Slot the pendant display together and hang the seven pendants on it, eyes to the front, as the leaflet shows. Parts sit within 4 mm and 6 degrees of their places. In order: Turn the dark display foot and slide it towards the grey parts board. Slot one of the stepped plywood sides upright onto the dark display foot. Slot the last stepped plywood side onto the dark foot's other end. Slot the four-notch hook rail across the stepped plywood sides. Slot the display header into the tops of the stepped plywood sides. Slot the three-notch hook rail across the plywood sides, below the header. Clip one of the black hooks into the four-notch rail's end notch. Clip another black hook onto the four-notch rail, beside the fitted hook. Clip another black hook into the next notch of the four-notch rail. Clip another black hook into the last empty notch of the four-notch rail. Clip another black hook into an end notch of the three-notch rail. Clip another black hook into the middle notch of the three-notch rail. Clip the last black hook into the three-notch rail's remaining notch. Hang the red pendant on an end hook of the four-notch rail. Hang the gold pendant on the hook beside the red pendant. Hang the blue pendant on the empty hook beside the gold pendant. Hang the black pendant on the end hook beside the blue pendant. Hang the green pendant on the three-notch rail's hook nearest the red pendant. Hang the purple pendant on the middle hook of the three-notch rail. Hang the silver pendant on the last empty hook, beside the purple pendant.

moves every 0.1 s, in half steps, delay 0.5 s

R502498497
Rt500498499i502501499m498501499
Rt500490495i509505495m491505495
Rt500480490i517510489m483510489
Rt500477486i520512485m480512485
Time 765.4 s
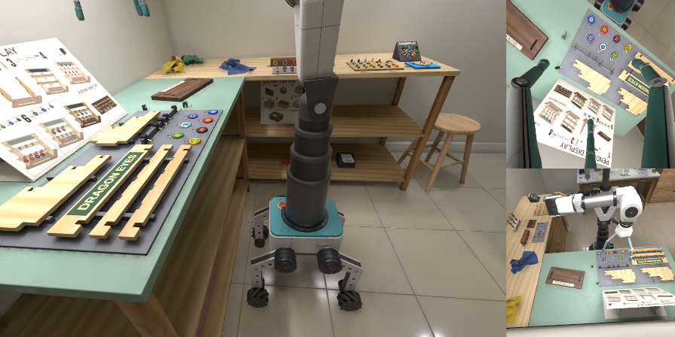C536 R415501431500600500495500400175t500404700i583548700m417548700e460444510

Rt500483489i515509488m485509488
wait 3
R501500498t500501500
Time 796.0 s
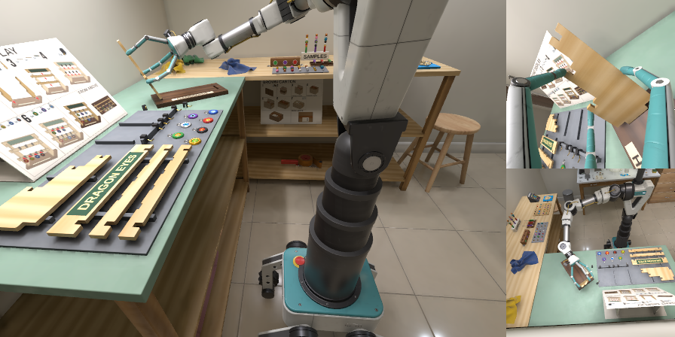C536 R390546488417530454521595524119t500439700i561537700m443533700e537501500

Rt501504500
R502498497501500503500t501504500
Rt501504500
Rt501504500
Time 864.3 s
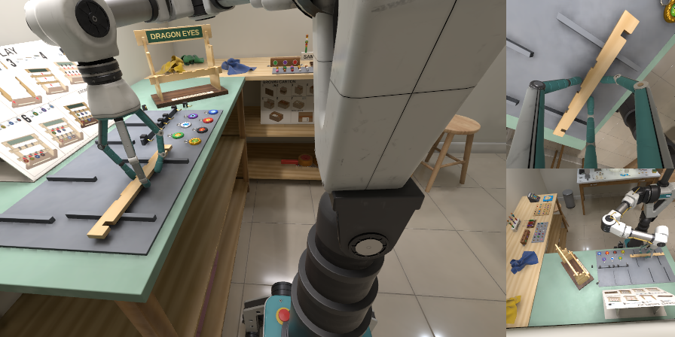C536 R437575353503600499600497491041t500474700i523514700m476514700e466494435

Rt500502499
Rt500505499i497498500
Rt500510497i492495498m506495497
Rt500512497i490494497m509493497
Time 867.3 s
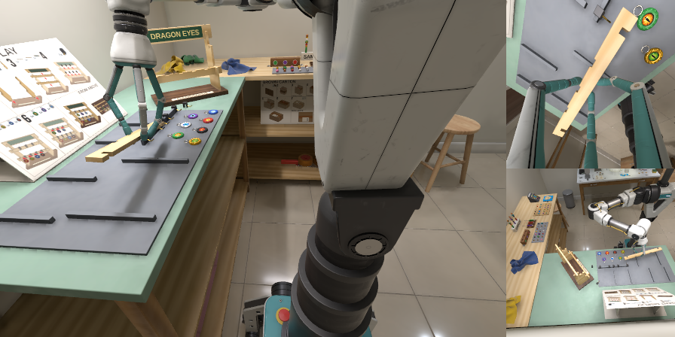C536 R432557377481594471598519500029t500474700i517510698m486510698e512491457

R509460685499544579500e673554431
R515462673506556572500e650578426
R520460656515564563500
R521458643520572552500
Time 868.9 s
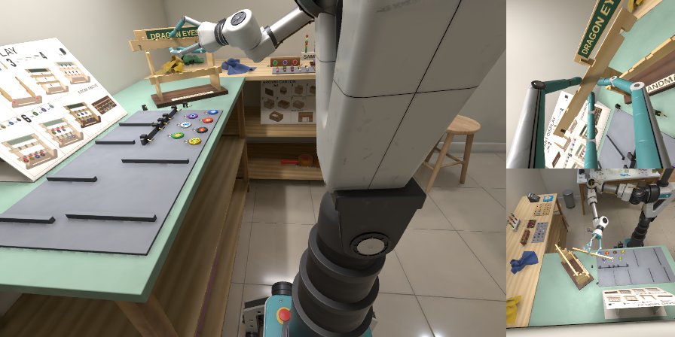C536 R431525482419512558507599488029t500474700i517510698m486510698e572482448

R494502537505522503500
hold
hold
hold
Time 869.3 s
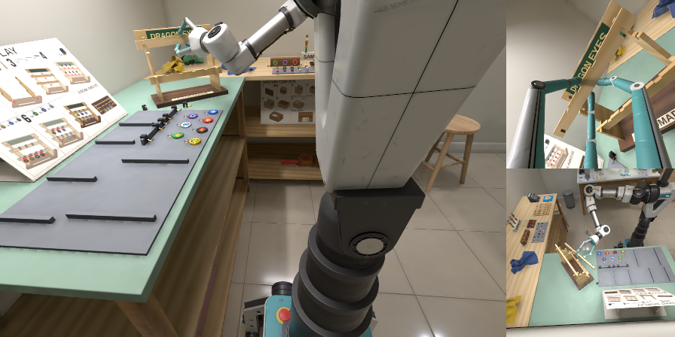C536 R431527501444504583503600497029t500474700i517510698m486510698e553487455

hold
Rt500512497i501495500
hold
hold
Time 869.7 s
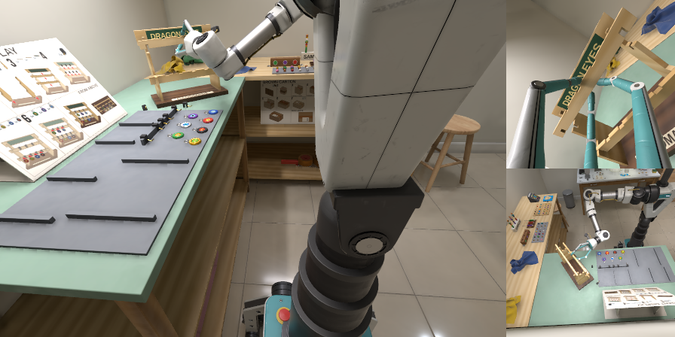C536 R431527506452501588501600499029t500474700i517510698m486510698e547489457

hold
hold
hold
hold
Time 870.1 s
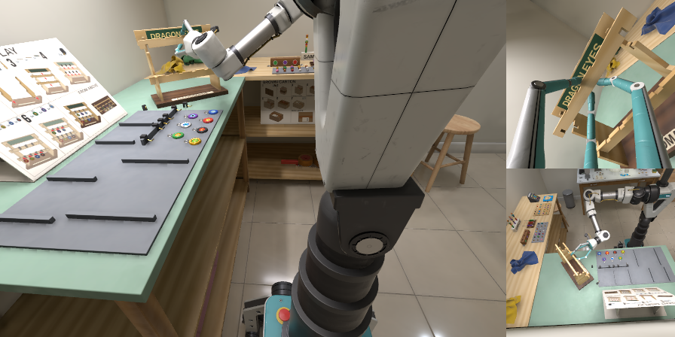C536 R431527507452501588501600499029t500474700i517510698m486510698e547489457

hold
R496502509499502502500
R490512518499504502500
R487520523501504503500
R488528518501504503500
R492528512
R498528506
R500518500
hold
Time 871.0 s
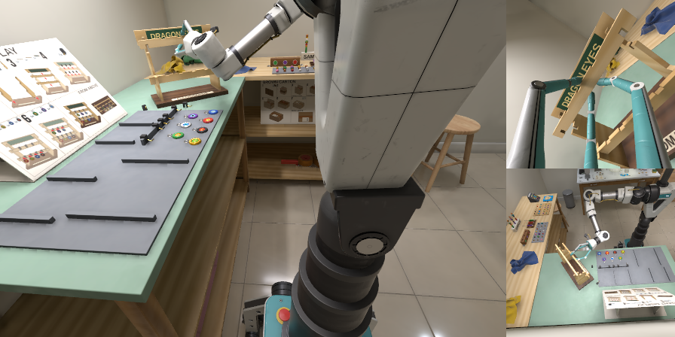C536 R430528508453501588500600499029t500474700i517510698m486510698e545490457

hold
R502498497
hold
hold
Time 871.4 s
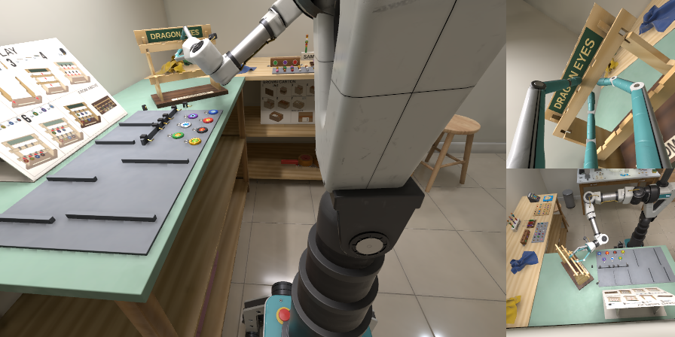C536 R429533511454500589499600499029t500474700i517510698m486510698e541491458

hold
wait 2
R501500498
R502502497498500499500
R502508497
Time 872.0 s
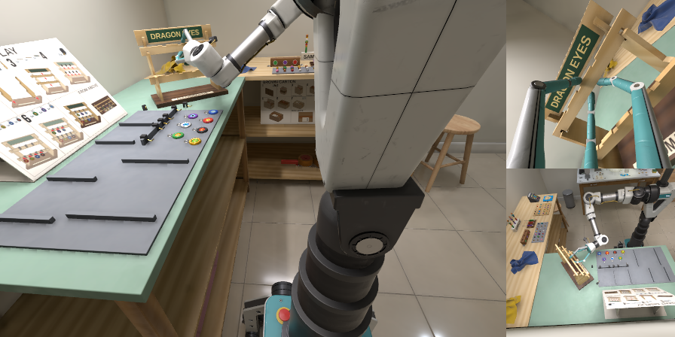C536 R429534511454501589499600499029t500474700i517510699m486510698e541491458

R501512496
R502518497
R501520498
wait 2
R502500497
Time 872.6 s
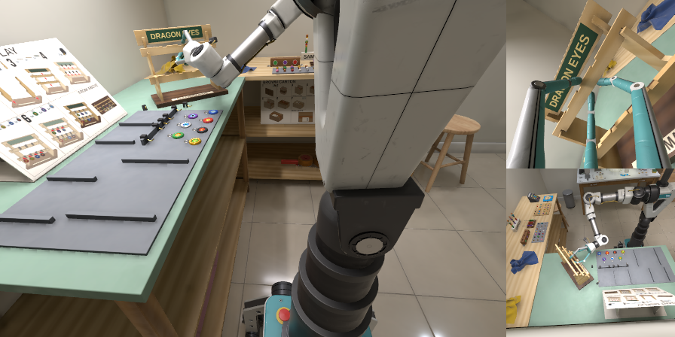C536 R429536511454501589500600498029t500474700i517510699m486510698e541491458

hold
hold
hold
Rt500506499i500497500m500496500
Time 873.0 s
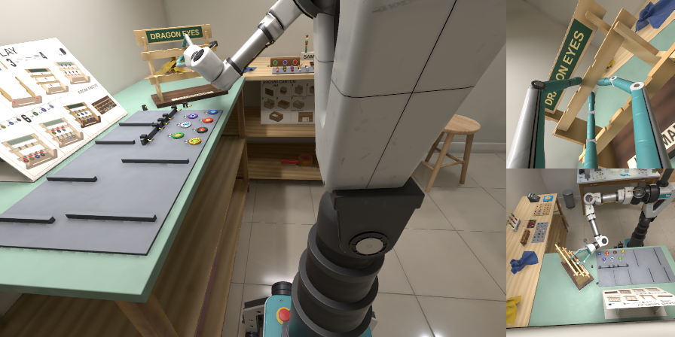C536 R429538511454502589500600498029t500474700i517510699m486510698e539492458

Rt500499500i500499500m501500500
Ri501500500m499500500
Rt500499500i502501500m498500500
Rt500499500i503501500m497501500
Rt500498500i503501500m497501500
Rt500493499i509504500m488505500
Rt500495500
Rt500498500i506503501m492503501
hold
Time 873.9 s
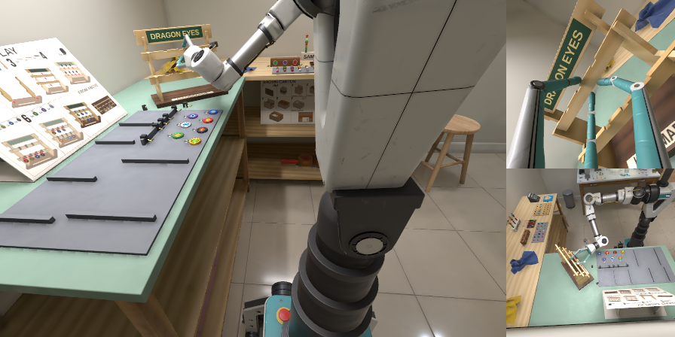C536 R429539511454502589500600498033t500472700i518511699m485512699e539492458

R505498489
R515496471m499500500
R521496459
R525496452
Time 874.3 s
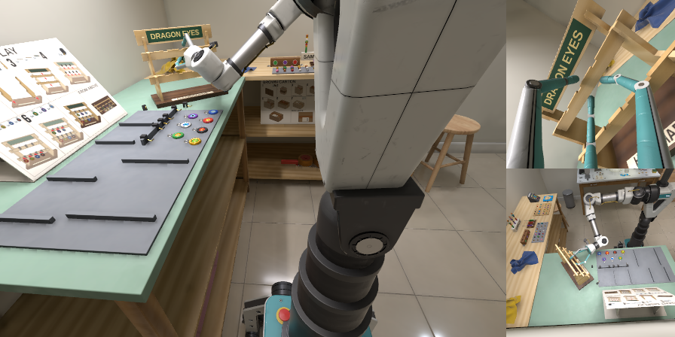C536 R429539511454502589500600498051t500466700i527515699m473516699e539492458

R521496459
hold
hold
hold
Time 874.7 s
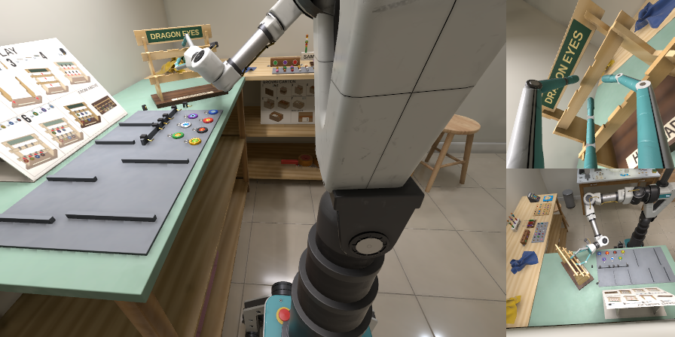C536 R430539508454502589500600498053t500467700i528516700m471517700e540492458

hold
hold
R506496495496494499500t500506500i495497500m505497500
R511498491491488499500t500512500i490494500m510494500
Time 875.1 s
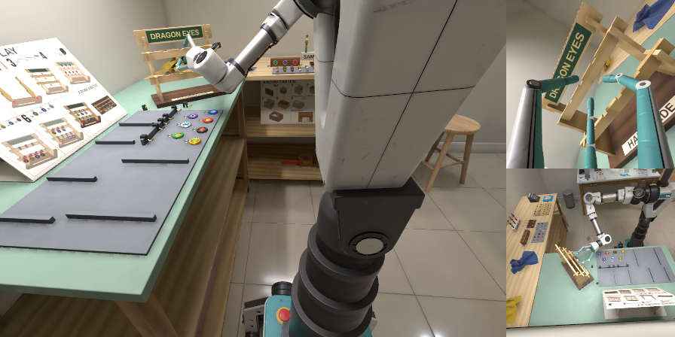C536 R432539503454502589500600498053t500467700i528516700m471517699e541491458

R519498486485478497500t500502499i498499499m502499499e574480487
R526498479479466495500t500506498i492496498m507496498
R532502474471454492500t500503500i497499500m502499500
R537506467463444490500t500503501
R539512464459436486500t500499501i501500501m499501501
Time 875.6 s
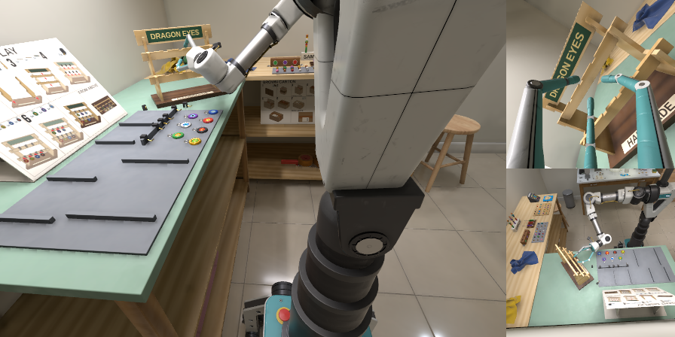C536 R433539503452503588500600497041t500473700i523513700m476514700e543490458

R539520461456430482500t500504499i494496499m506496499e640472433
R534532460461428476500t500502500i500499500m501499500e619520439
R530548460465426469500t500503499i497498499m502498499
R518562456474426460500t500499501i503502501m499501501
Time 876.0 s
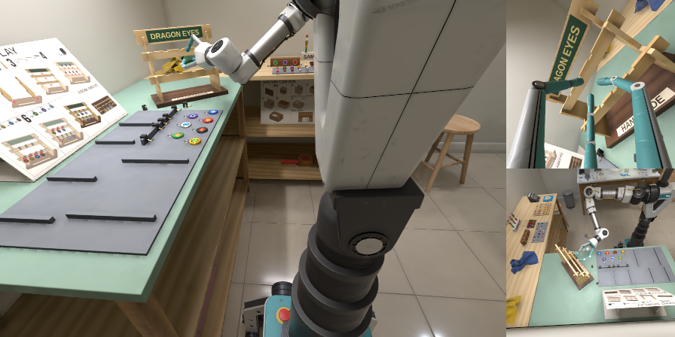C536 R436540499436516575506598484032t500478699i518511699m480512699e561485453

R503566453484428453500
R487562448496436446500
R478554444504446445500
R478548444509458448500
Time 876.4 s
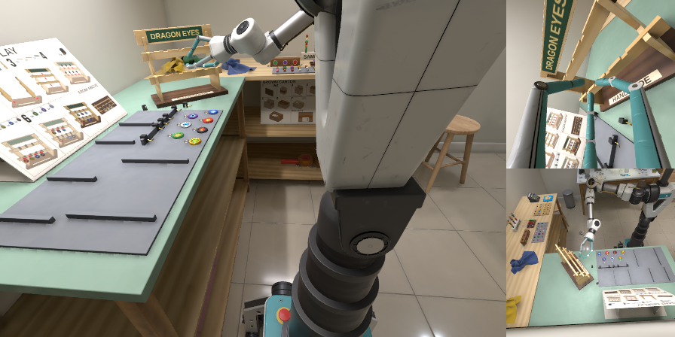C536 R439546491417536542525592469026t500480699i516509699m483510699e580483444

R480542448513470453500
R485532458512480465500
R488522468510488475500
R493512478507494486500
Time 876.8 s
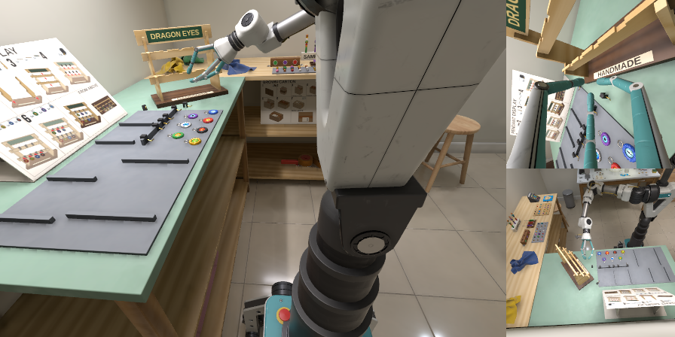C536 R438557482420559510557580479029t500479700i518511700m482511700e577486446

hold
R500500493502498497500
hold
hold
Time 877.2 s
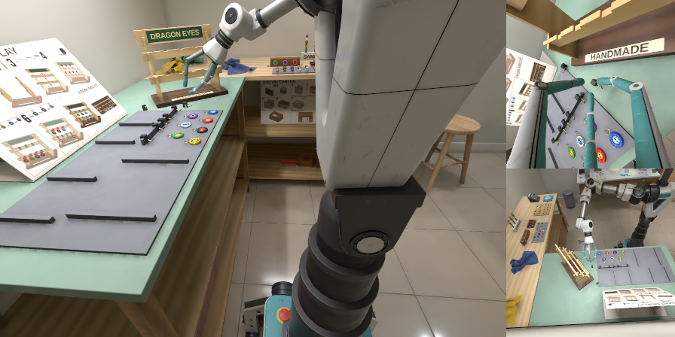C536 R436565475434575504574566493029t500479700i518511700m482511700e566476450

hold
hold
hold
hold
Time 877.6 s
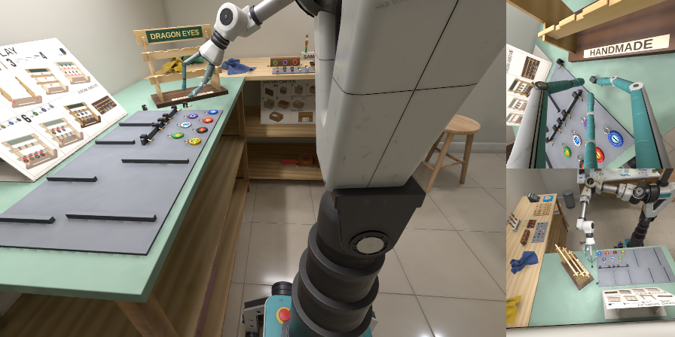C536 R436566473436577505577564495029t500479700i518511700m482511700e563475451

R487510498
R473524501500502500500
R463536501
R461540500
R470536501
R479528498
R488516499
